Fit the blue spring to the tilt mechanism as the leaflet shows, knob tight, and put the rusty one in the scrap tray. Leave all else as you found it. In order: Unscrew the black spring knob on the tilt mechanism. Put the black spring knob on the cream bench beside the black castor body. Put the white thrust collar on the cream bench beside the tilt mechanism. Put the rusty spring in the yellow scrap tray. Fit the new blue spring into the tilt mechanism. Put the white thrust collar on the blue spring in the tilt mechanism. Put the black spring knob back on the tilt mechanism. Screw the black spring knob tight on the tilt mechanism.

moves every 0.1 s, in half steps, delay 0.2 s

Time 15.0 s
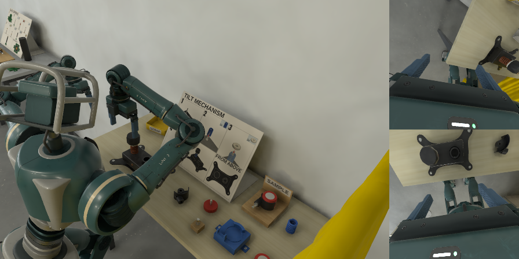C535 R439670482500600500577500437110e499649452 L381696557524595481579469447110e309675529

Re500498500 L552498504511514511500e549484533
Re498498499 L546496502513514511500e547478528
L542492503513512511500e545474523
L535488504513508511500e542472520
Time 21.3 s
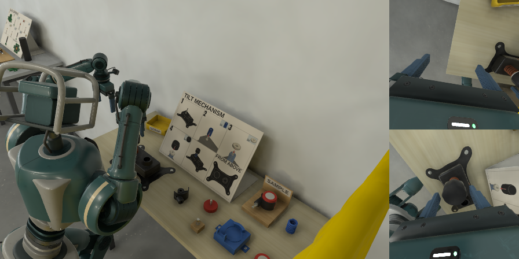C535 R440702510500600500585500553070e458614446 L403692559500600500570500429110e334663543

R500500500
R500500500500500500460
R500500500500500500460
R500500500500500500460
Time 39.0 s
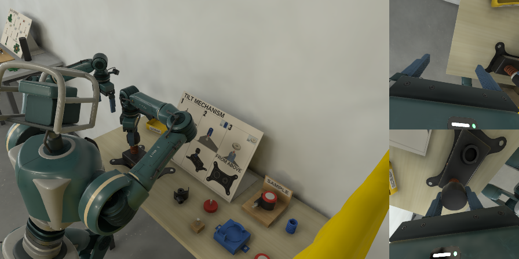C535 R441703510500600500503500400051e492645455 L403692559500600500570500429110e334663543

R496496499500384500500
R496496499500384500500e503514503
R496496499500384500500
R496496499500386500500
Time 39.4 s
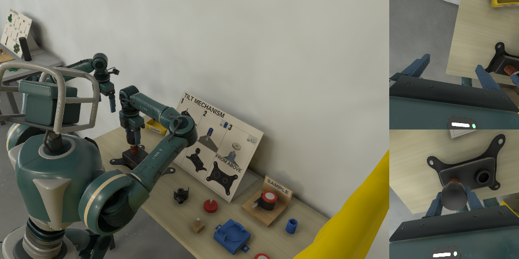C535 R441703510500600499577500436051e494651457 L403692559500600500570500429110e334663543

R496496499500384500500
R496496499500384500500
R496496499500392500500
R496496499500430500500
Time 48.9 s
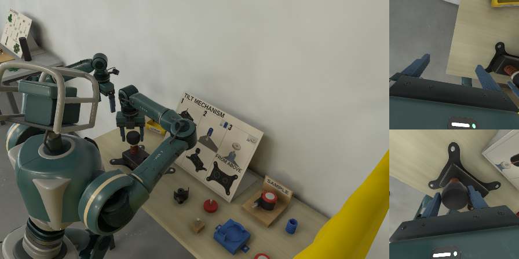C535 R440702510500600500599500487064e494653457 L403692559500600500570500429110e334663543

R500500500502608501500
R500500500502606501500e498478493
R500500500500606500500
R500500500499608502500
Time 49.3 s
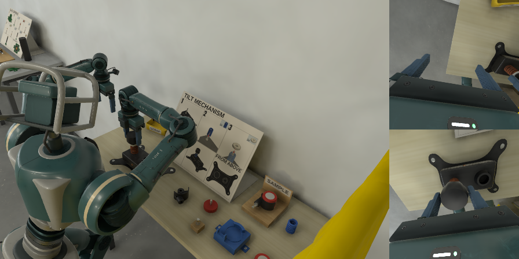C535 R440702510500600500569500427064e494651457 L403692559500600500570500429110e334663543

R500500500499608502500
R502500501500606500500e492474493
R500500500500608500500
R500498500500608500500
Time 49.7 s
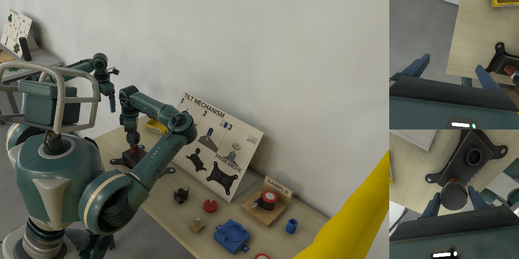C535 R440702510500600499497499400064e493647456 L403692559500600500570500429110e334663543

R500500500500606500500
R500500500500606500500
R500500500500608500500e486468491
R500500500501608498500
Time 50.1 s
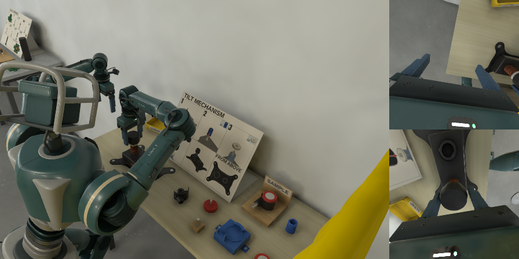C535 R440703510500600500421499438064e490641454 L403692559500600500570500429110e334663543

R500498500501608498500
R500500500500606500500
R500500500502606501500
R500500500502606501500
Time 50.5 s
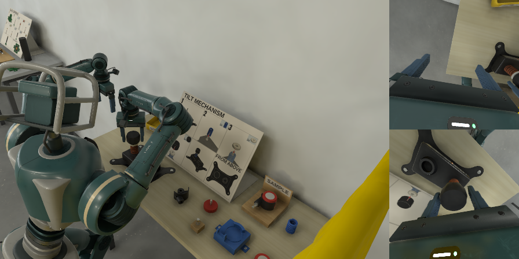C535 R440703510500600500401500512064e487634453 L403692559500600500570500429110e334663543

R500498500500606500500
R500498500500608500500e472466489
R500500500500608500500
R500500500500608500500
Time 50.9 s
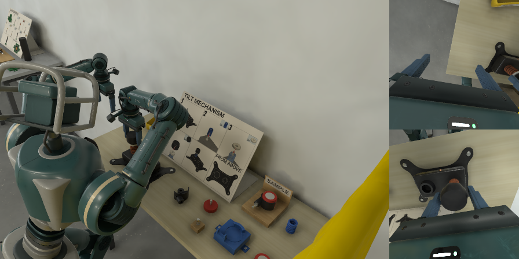C535 R440702510500600500438500578064e482628451 L403692559500600500570500429110e334663543

R502498501500606500500
R500498500500606500500
R500500500500606500500
R500500500500584500500
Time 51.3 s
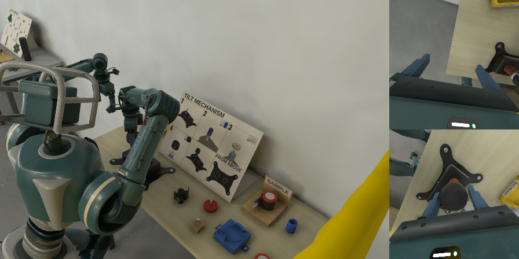C535 R440702510500600500511500599064e476622449 L403692559500600500570500429110e334663543

R500500500500542500500
hold
R501500498500500500500
R500500500500500500460
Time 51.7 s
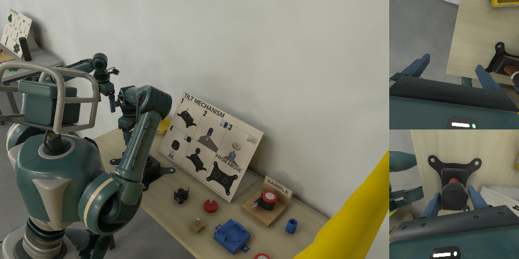C535 R440702510500600500548500588064e472620448 L403692559500600500570500429110e334663543

R500500500500500500460
R500500500500500500460
R501500498500498500460
R501500498500498500490
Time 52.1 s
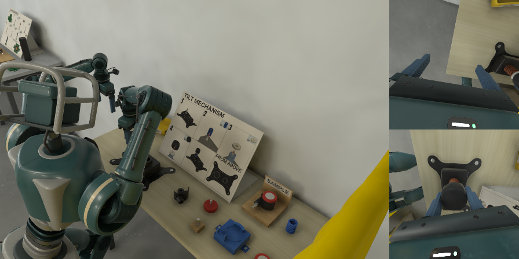C535 R440702510500600500548500588051e472619448 L403692559500600500570500429110e334663543

R501500498500500500490
R501500498500476500490
R501500498500430500500
R501500498500396500500
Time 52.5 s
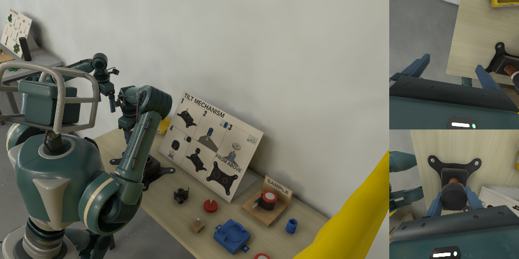C535 R440702510500600500546500589051e472619448 L403692559500600500570500429110e334663543

R500498500500386500500
R500498500500384500500e531528509
R500498500500384500500
R498498499500386500500
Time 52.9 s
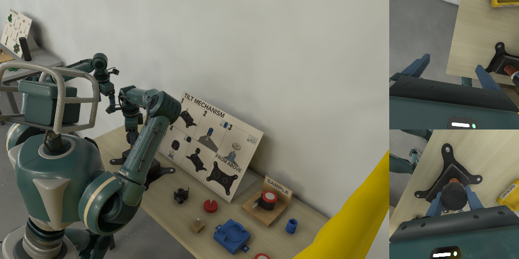C535 R440702510500600500466500594051e480626450 L403692559500600500570500429110e334663543

R498496499498386499500
R498496499498386499500
R498496499500384500500
R498496499500386500500
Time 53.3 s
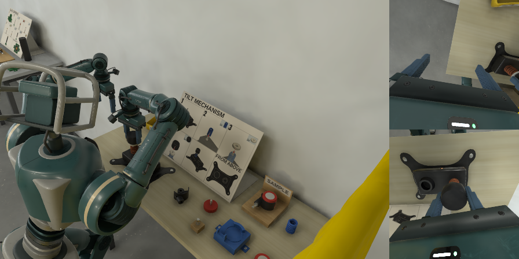C535 R441702510500600500407500537051e486633452 L403692559500600500570500429110e334663543

R498496499500384500500
R497496501500386500500e511522506
R497496501500384500500
R497496501500384500500
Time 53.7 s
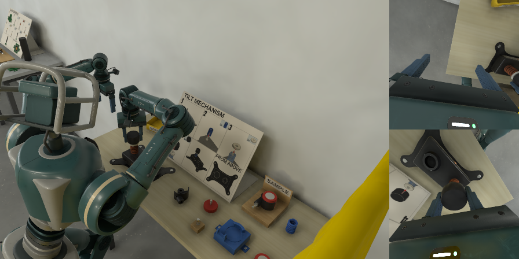C535 R441702510500600500410500456051e490639454 L403692559500600500570500429110e334663543

R496496500500384500500
R496496500500386500500
R496496500500386500500
R496496499500384500500
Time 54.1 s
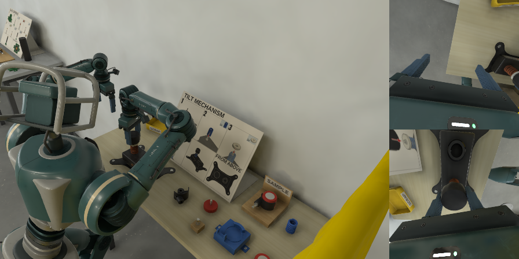C535 R441702510500600500472500404051e492645455 L403692559500600500570500429110e334663543

R496496499500384500500e505516504
R496498499500386500500
R496498499500384500500
R496498499500384500500
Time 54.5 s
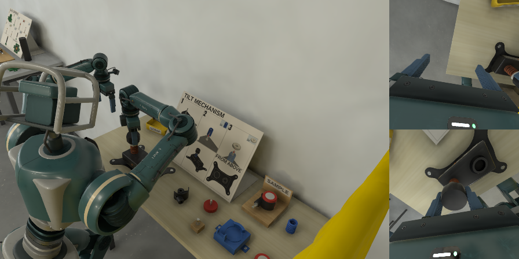C535 R441702510500600500553500415051e493649456 L403692559500600500570500429110e334663543

R496498499498384499500
R496498499498384499500
R496498499500384500500
R496500499500386500500
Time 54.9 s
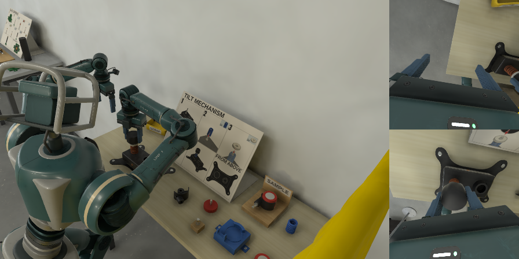C535 R441702510500600500599500483051e494654457 L403692559500600500570500429110e334663543

R496500499498386499500
R496500499498410499500
R496500499499454502500
hold
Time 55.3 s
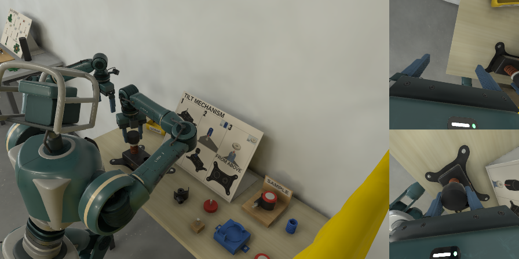C535 R441702510501600500583500556051e494657458 L403692559500600500570500429110e334663543

hold
R498500499500500500514
R498500499500500500513
hold
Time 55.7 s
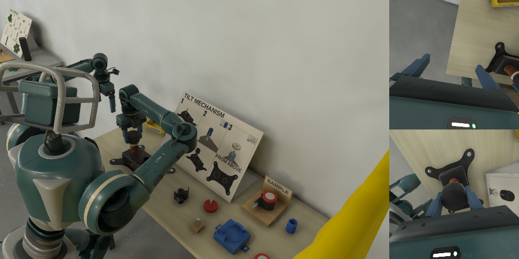C535 R441702510500600500579500562054e494658458 L403692559500600500570500429110e334663543

hold
R501500498500510500500
R501500498500548500500e499486497
R500502500500588500500
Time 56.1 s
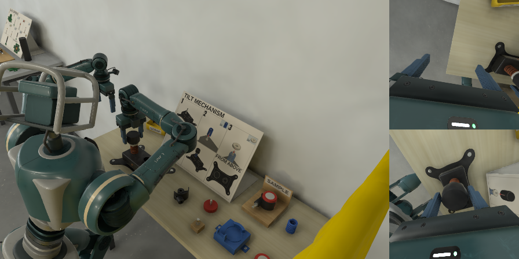C535 R440701510500600500580500560064e494658458 L403692559500600500570500429110e334663543

R499502502500610500500
R500502500500614500500
R500500500500614500500
R500500500500614500500e498478493
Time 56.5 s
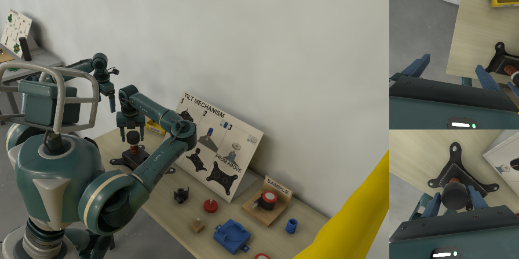C535 R440702510500600500600500492064e494654458 L403692559500600500570500429110e334663543

R500502500500616500500
R500500500502616501500
R500500500502614501500
R502500501500614500500
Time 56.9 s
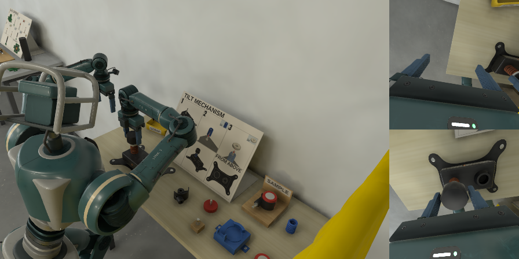C535 R440702510500600500560500420064e493650457 L403692559500600500570500429110e334663543

R500500500500614500500e494474493
R500500500502616501500
R498500499502616501500
R500500500499616502500
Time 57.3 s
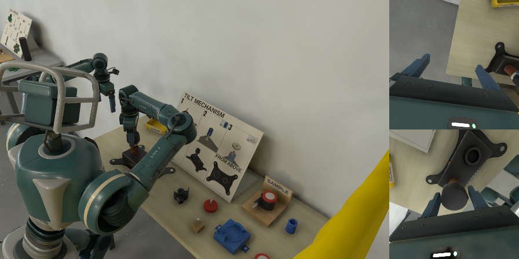C535 R440702510500600500481500402064e492645455 L403692559500600500570500429110e334663543

R500500500500614500500e488470491
R500500500500614500500
R500498500500614500500
R502498501500614500500
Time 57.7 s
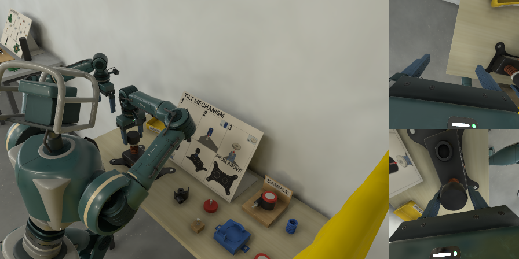C535 R440702510500600500414500449064e490640454 L403692559500600500570500429110e334663543

R502500501500614500500e483468489
R500500500500614500500
R500500500500614500500
R500498500500616500500
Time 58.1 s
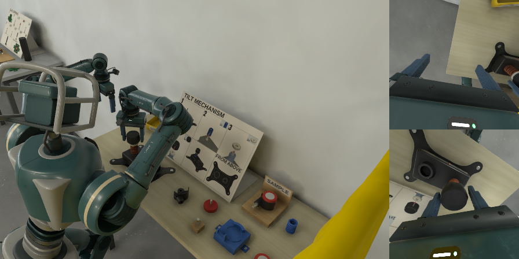C535 R441702510500600500402500519064e488635453 L403692559500600500570500429110e334663543

R500500500500614500500
R500500500501614498500
R501500498501614498500
R500498500500614500500e464464489
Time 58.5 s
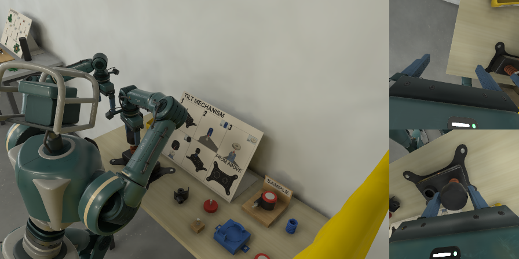C535 R440702510500600500448500586064e483629451 L403692559500600500570500429110e334663543

R500500500500614500500
R500500500500606500500
R500500500500568500500
R502498501500526500500
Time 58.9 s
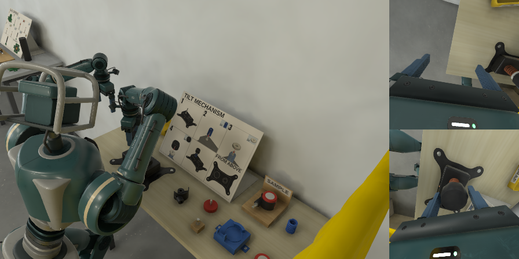C535 R440702510500600500529500596064e476622449 L403692559500600500570500429110e334663543

hold
R500500500500500500460
R498500499500498500460
R498500499500498500460
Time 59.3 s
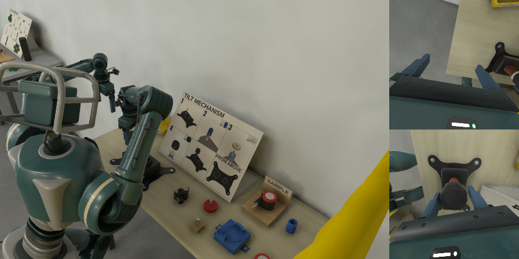C535 R441702510500600500548500588059e473620448 L403692559500600500570500429110e334663543

R500500500500500500490
R500500500500492500490
R500500500500454500490
R498500499500412500500
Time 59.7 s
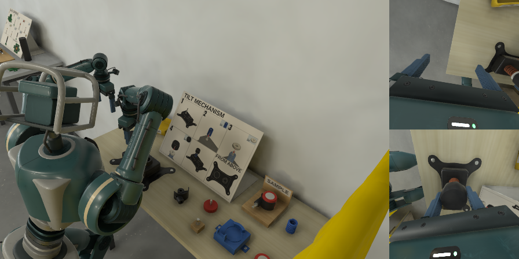C535 R440702510500600500546500589055e473620448 L403692559500600500570500429110e334663543

R498500499499390502500
R498498499499386502500
R498498499500386500500
R498498499500386500500
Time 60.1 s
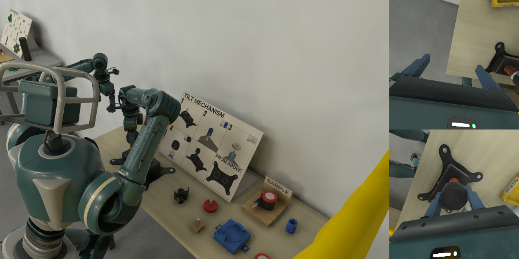C535 R441702510500600500475500597054e480626450 L403692559500600500570500429110e334663543

R498498499500384500500
R498498499499384502500
R498498499500386500500
R498500499498386499500
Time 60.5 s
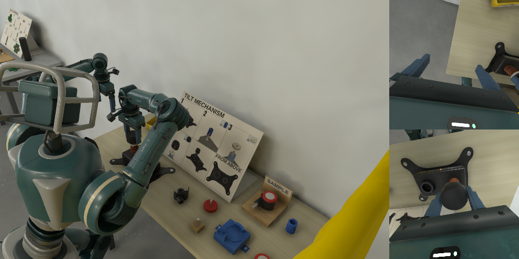C535 R441701510500600500411500546054e486632452 L403692559500600500570500429110e334663543

R498500499498386499500e514526507
R500500500500384500500
R497500501500384500500
R497500501499386502500
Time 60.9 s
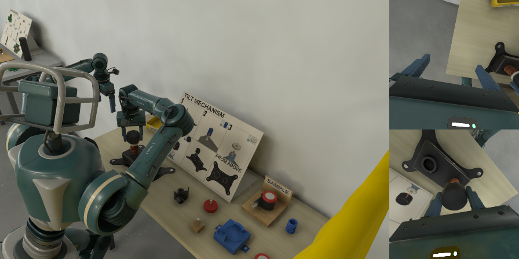C535 R441701510500600500406500465054e490639453 L403692559500600500570500429110e334663543

R497500501499386502500
R497500501499384502500
R496500500500384500500e507520505
R496498500500386500500
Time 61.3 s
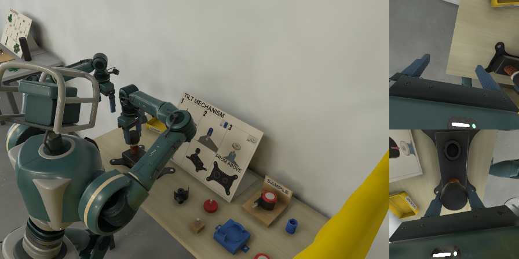C535 R441701510500600500463500407054e492645455 L403692559500600500570500429110e334663543

R496498499499386502500
R496500499499384502500
R500500500500384500500
R500500500500384500500
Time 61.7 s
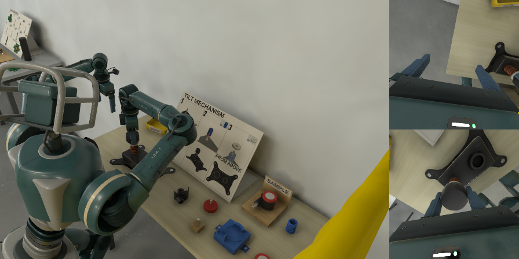C535 R440701510500600500534500406054e493648456 L402692559500600500570500429110e334663543

R500500500500386500500
R500500500500386500500
R500500500501386498500e499508504
R498500499500386500500
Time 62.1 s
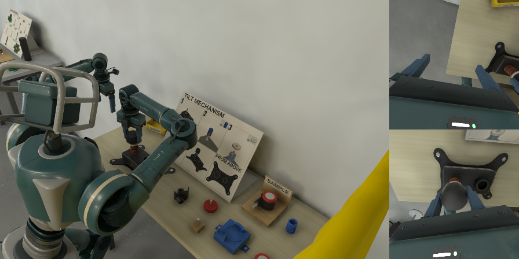C535 R441701510500600500596500473054e494654457 L403692559500600500570500429110e334663543

R496498499500384500500
R497498501500390500500
R498500499500432500500
R500500500500474500500
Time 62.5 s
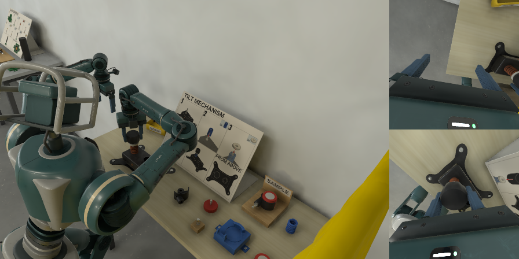C535 R440701510500600500586500552054e494657458 L403692559500600500570500429110e334663543

hold
hold
R500500500500500500515
R500500500500500500509
